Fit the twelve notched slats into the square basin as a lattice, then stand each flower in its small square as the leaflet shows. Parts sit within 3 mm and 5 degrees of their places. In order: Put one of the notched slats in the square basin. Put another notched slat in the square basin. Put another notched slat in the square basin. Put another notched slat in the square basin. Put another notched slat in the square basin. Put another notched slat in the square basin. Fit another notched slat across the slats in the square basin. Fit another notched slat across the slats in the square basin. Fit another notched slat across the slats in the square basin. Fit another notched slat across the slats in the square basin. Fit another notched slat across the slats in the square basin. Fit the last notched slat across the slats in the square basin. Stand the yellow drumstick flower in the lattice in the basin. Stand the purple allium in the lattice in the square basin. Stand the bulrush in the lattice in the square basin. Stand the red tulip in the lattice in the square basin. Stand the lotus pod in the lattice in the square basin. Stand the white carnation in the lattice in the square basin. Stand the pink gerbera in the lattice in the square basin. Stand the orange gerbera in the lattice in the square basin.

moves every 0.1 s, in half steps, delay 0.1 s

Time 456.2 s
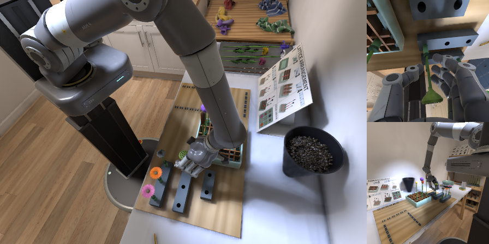C554 R485676326448585506467486407015t500479676i530518678m500518678r470518678e480529343

Rt500506500i500496500m500495500r500494500
Rt500506500i500496500r500494500
Rt500506500i500495500m500495500r500494500
Rt500501500i500495500m500499500r500495500
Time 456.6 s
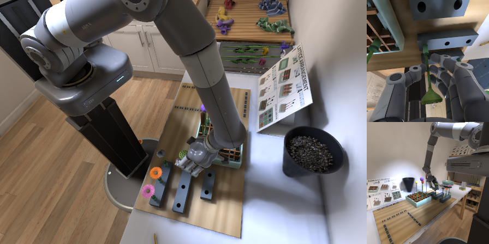C554 R485676326448585506467486407003t500486676i530514678m500513678r470511678e480529343

R500492500i500495500
R500478500i500495500m500500499
R498462499t500505498i500500499m500497499r500498499
R498450499t500508497i500500499m500496498r500498498
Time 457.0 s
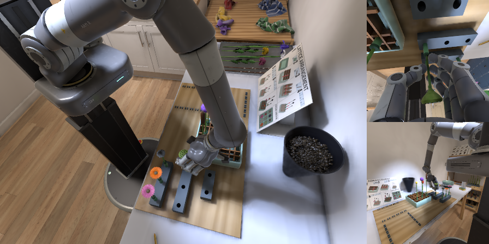C554 R485674326448585506467486407004t500486677i530509678m500513679r470507679e479528344

R499450502
R500460500m500495499r500499499
R500476500t500505498e488482497
R500488500m500494498
